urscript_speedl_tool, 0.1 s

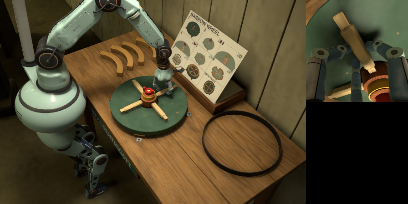R 60 1135 1165, 5 100 -5, -43 -2 -90, 25, tips 0 -19 146, 23 12 147, -15 6 145. Base. Camera 1207, 0 73 69, 100 0 0

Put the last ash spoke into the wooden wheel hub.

speedl(in_tool([-0.024, 0.039, -0.002, 0.00, 0.00, 0.00]), a=5)
rq_move(236)
set_thumb([0.000, 0.000, 0.000])
set_index([0.000, 0.000, 0.000])
set_middle([0.000, 0.000, 0.000])
set_base([0.000, 0.000, 0.00])
